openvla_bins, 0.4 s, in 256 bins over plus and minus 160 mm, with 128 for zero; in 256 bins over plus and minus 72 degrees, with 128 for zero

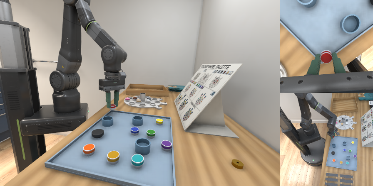R -129 54 599, -5 97 22, -73 12 -67, 29. Camera 249, 5 -97 -22

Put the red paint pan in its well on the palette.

133 118 136 128 125 127 0
